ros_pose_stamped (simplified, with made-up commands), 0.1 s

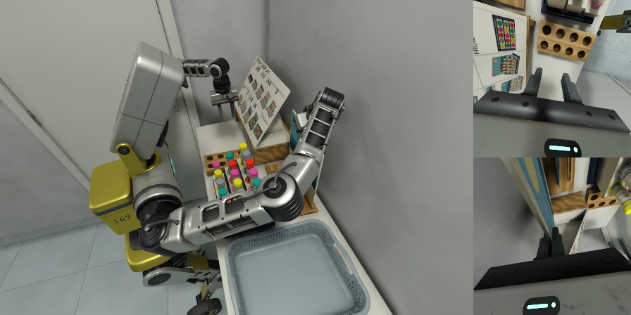R 578 -50 314, 15 50 -85, -98 20 -6, 4. L 391 239 272, 4 -1 -100, -98 20 -4, 39. Base. Camera 157 -520 791, 23 67 -70, 92 -39 -8
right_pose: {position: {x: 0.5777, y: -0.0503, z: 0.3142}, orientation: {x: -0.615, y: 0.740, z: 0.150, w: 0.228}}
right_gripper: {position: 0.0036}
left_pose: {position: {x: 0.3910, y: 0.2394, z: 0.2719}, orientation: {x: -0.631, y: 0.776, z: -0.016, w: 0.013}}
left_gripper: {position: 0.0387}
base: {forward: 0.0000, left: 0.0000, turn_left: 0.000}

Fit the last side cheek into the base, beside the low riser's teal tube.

right_pose: {position: {x: 0.5776, y: -0.0504, z: 0.3144}, orientation: {x: -0.615, y: 0.740, z: 0.150, w: 0.228}}
right_gripper: {position: 0.0000}
left_pose: {position: {x: 0.3909, y: 0.2394, z: 0.2719}, orientation: {x: -0.631, y: 0.776, z: -0.016, w: 0.014}}
left_gripper: {position: 0.0118}
base: {forward: -0.0001, left: 0.0000, turn_left: 0.000}
